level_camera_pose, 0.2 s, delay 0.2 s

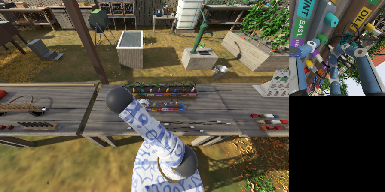R -10 724 524, -1 61 79, -3 -79 61, 35, tips 0 -52 147, 11 -3 141, -12 -3 141. Base. Head 0 51. Camera 825, 0 78 63, 100 0 0
R498681381499561579497421561035t500500500i500500500m500500500 B500500500 E500500

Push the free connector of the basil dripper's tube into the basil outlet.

R497682381499561579497421561033i479498487m521499488
